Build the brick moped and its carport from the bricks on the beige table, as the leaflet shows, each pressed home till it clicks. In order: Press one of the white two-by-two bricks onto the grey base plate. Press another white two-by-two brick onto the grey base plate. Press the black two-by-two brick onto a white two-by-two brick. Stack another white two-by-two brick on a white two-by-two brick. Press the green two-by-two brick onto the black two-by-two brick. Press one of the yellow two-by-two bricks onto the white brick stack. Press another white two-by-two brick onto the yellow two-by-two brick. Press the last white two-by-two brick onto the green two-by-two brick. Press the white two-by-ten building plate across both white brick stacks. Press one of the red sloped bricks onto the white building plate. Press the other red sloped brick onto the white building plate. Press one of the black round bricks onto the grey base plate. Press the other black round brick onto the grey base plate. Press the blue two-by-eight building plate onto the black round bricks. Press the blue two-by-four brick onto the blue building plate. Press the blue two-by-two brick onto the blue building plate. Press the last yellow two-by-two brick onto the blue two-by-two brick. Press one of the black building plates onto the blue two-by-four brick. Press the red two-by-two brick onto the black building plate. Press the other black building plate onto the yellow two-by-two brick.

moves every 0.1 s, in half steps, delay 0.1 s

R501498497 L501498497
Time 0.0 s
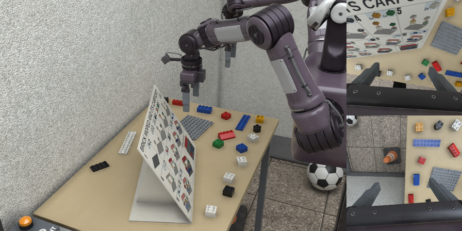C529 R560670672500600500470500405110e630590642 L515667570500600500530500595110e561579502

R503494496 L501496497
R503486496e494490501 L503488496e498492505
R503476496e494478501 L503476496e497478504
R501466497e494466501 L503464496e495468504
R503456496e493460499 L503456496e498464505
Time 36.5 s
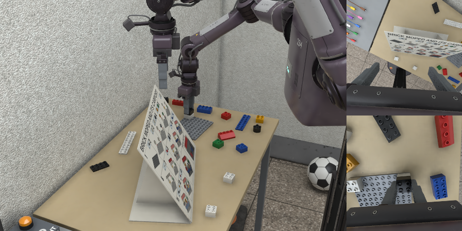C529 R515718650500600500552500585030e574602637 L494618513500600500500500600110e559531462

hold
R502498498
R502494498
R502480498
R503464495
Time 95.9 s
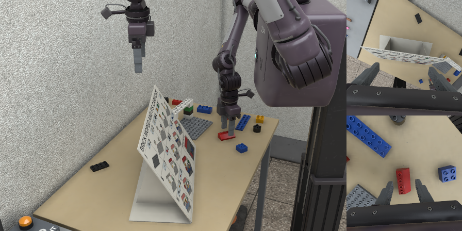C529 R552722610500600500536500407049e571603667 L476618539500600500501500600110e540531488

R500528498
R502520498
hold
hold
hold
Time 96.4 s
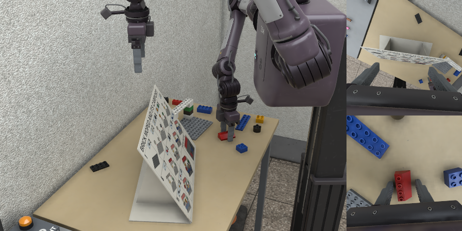C529 R552726610500600500536500407049e568606666 L476618539500600500501500600110e541531488

R502500500500500500460
R502500500500500500460
R502498498500500500460
R502498498
hold
R502500498500500500462
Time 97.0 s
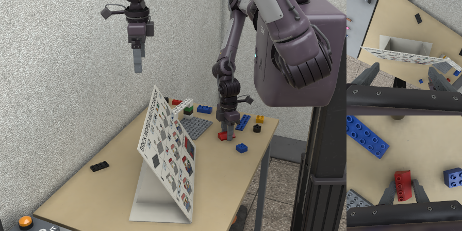C529 R552726610500600500536500407031e568606666 L476618539500600500501500600110e540531488

hold
hold
R500490500
R494472503500498500500
R479454507500490500500
R456444515500482500500
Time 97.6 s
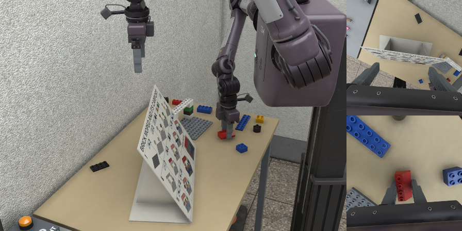C529 R551722611500600500537500407031e572603667 L476618539500600500501500600110e540531488

R440442521500476500500
R429442526502472500500
R423446527502470500500
R423450527500470500500
R423454527500470500500
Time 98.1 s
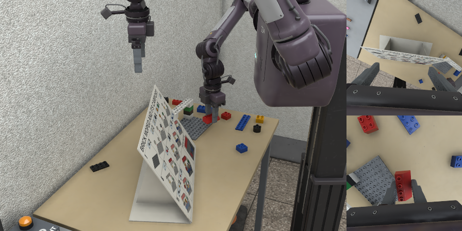C529 R534708617500600500557500418031e573599667 L476618539500600500501500600110e540531488

R419458530502468500500
R419464530502468502500
R419470530500468502500
R427482525500472500500e454498492
R442498520500476500500
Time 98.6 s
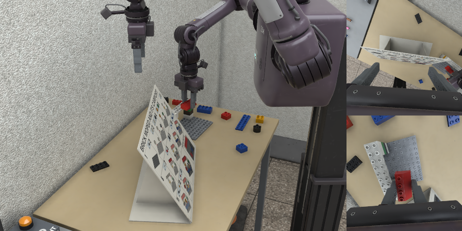C529 R510697626500600500581500441031e563599666 L476618539500600500501500600110e541531488

R462510514500484502500
R484520504
R498518500502498500500
hold
hold
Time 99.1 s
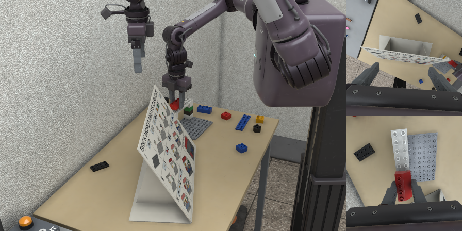C529 R502701629501600500586500449031e559600664 L476618539500600500501500600110e541531488

hold
R502502498
R502506498
R502506500
R502504500
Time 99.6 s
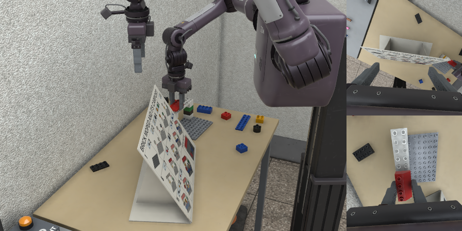C529 R502702629500600500586500449031e558600664 L476618539500600500501500600110e541531488

R502502498
R502502498
hold
R504500497
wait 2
R502506498
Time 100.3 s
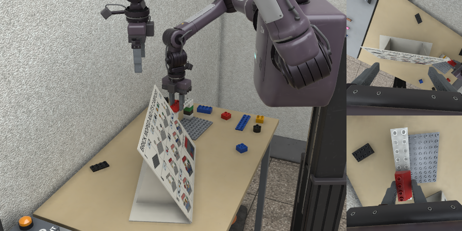C529 R502703629500600500586500449031e558601664 L476618539500600500501500600110e541531488

R502510498
R502516498
R504522497
R504522497
hold
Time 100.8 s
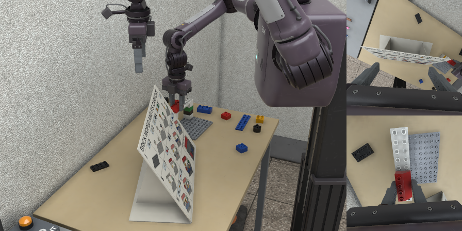C529 R502704629500600501586500449031e557601664 L476618539500600500501500600110e540531489

hold
R504508497
R504502497498500500518
R504500497
hold
hold
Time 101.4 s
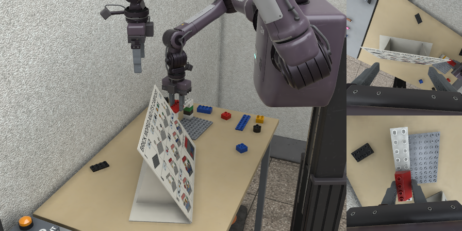C529 R502704629500600500586500449031e558601664 L475618539500600500501500600110e541531488

hold
hold
R502492498
R502474498
R502456500500498500500
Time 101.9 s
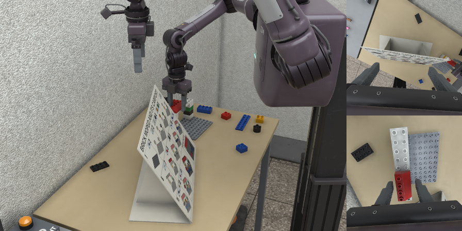C529 R502702629500600500586500449049e559600664 L476618539500600500501500600110e541531488

R503454510502488500500
R503460524502476500500
R504476544500460500500
R504490558500446500500
R507500564500438500500
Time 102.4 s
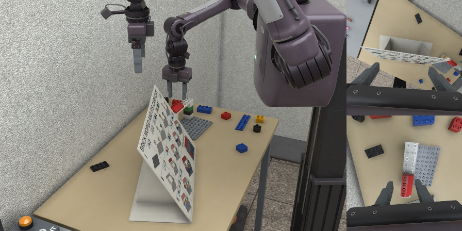C529 R503694638500600500597500476049e566598666 L476618539500600500501500600110e541531488

R507506566500436500500
R506512568500436500500
R506516566500436500500
R507520566502436502500
R507522564500436502500
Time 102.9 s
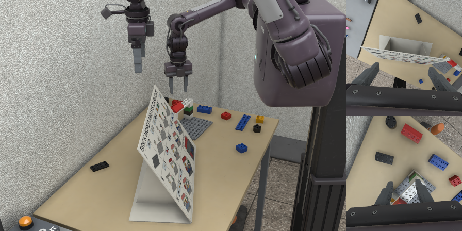C529 R504698657500600500593500536049e571598667 L476618539500600500501500600110e541531488

R507524566500436500500
R506526568502436500500
R506532566502436502500
R505538564500438502500
R506544558500442500500
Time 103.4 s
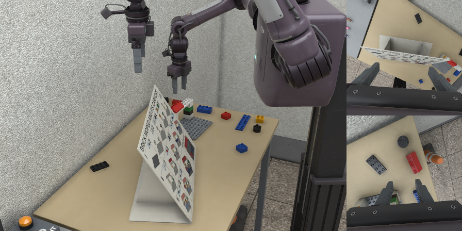C529 R506707676500600500556500583049e569599667 L476618539500600500501500600110e541531488

R505546550502450500500e463510493
R504542530502468500500
R502530512500486502500
R504516501
hold
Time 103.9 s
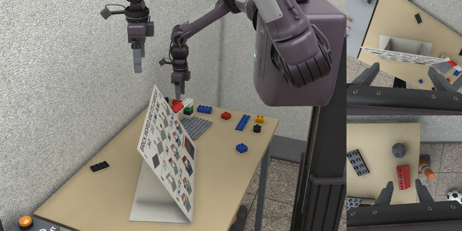C529 R506717684500600500533500594049e563601665 L476618539500600500501500600110e541530488

R504498497
R504498497
hold
hold
R498510498
R496522499
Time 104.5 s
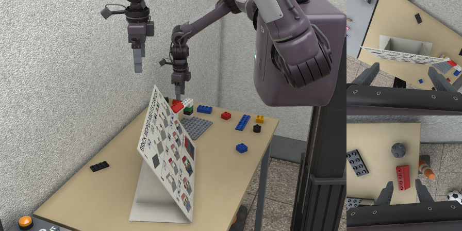C529 R506717684500600500534500594049e562602665 L476618539500600500501500600110e541531488

R498530498
R502532498
R504526497
R504518497500500500460
R502508498500500500460
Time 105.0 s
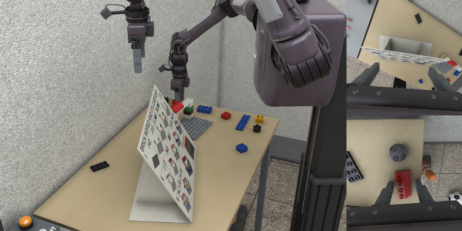C529 R505726684500600500534500594049e558605664 L476618539500600500501500600110e541530488

R504500497500500500460
R502496498500500500460
R502496498500500500469
hold
R502494498
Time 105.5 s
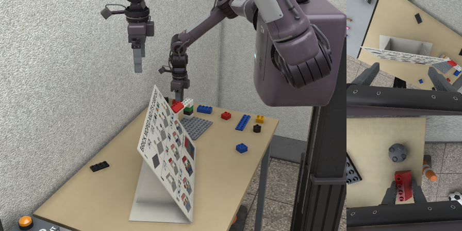C529 R505726684500600499534500594031e558606663 L476618539500600500501500600110e541530488

R501474496502502502500
R503450492502508502500
R507428479500526500500
R509416462498544500500
R509424452500554500500
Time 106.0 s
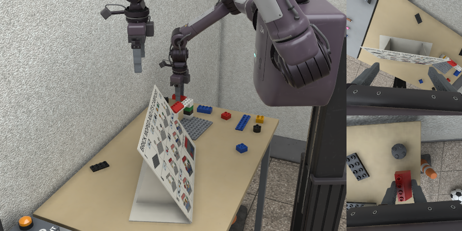C529 R506714681499600500547500589031e567600666 L476618540500600500501500600110e541530488

R509440448500560498500
R507454449500564498500
R509462448500564500500
R509468448498562500500
R509472448498562500500
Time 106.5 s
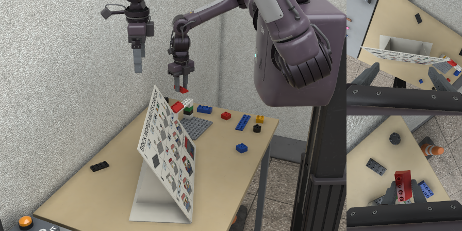C529 R508700667500600501587500548031e575597667 L476618539500600500501500600110e541531488

R511476448500562500500
R511480448500562500500
R509484448500564500500
R509488450500564498500
R509494450498562500500
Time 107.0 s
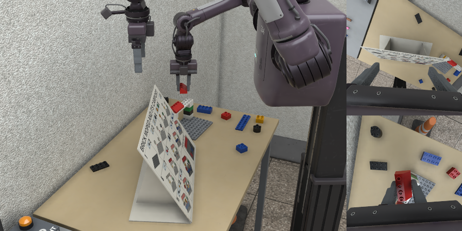C529 R510695654500600501600500491031e576596667 L476618539500600500501500600110e541531488

R507500452498558500500
R508510460500546500500
R506518471500534500500
R504526483500518500500
R503526495
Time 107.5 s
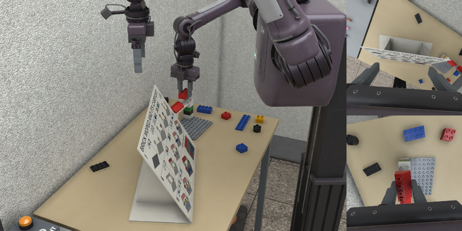C529 R511698643500600500587500450031e573597667 L476618539500600500501500600110e541531488

R502516500
R502504498
hold
hold
hold
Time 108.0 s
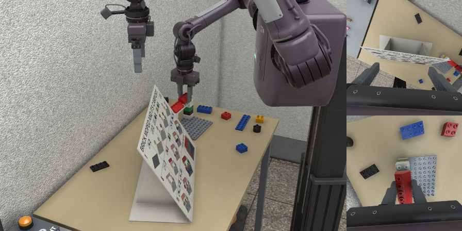C529 R511701643500600500586500449031e572598667 L476618539500600500501500600110e541531488

R501500496
R499502494
R499504494
R501504496
R502504498
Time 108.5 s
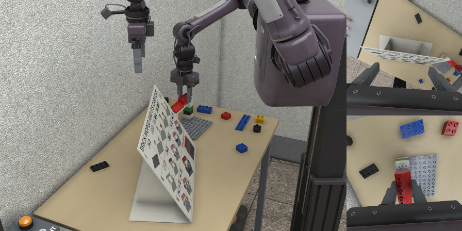C529 R510702643500600500586500449031e571598667 L476618539500600500501500600110e541531488

R502504500
hold
R502500498
R502500498
R502502498
hold
R502500498500500500500
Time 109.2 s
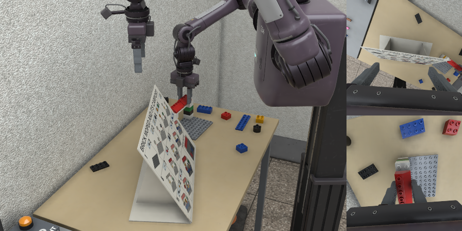C529 R510703643500600500586500449031e571598667 L476618539500600500501500600110e541531488

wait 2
R502506498
R502510498
R502516498
R502522498
R502520498
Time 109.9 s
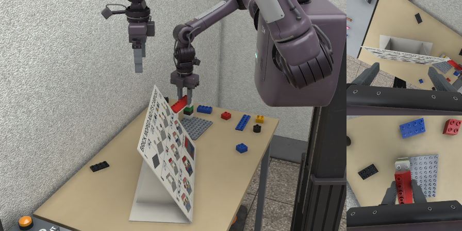C529 R510704643500600500586500449031e570599667 L476618539500600500501500600110e540531489

hold
hold
R502508498
R504500497500500500518
hold
hold
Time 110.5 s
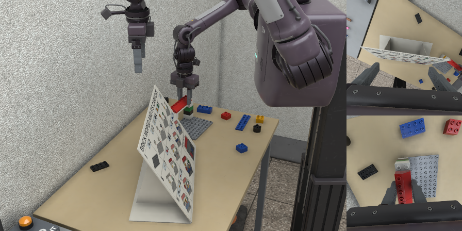C529 R510704643500600500586500449031e571599667 L475618540500600500501500600110e540531489

hold
hold
R502496498
R502492498
R502474498
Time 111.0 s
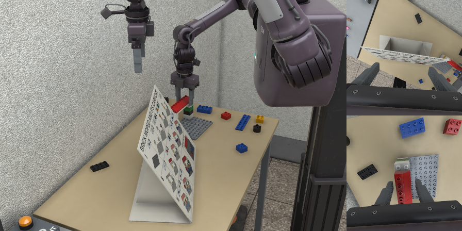C529 R510704643500600500586500449049e571599667 L476618539500600500501500600110e541531488

R500456500500502500500
R496450513500510500500
R490456528500522500500
R477474550500540500500
R468492569500554500500
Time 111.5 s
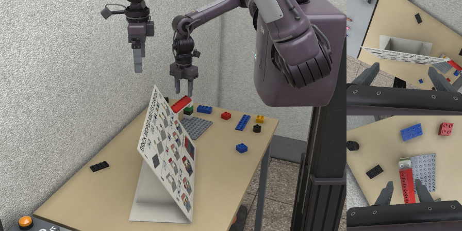C529 R508694647500600500579500439049e574597667 L476618539500600500501500600110e541531488

R461506580500560500500
R461518582500562500500
R463526582500562500500
R463532582502562500500
R463540582502562502500
